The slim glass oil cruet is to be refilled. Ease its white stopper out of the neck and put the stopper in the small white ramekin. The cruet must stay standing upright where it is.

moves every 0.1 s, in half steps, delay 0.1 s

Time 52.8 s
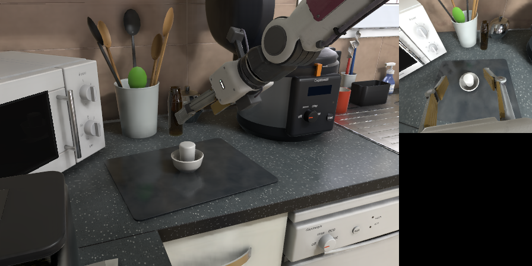C523 R502559423450562560577500564090

hold
hold
hold
hold
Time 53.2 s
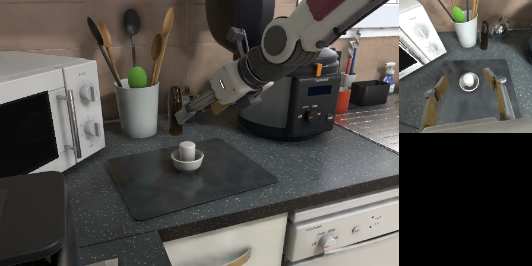C523 R502559423450562560577500564090

done
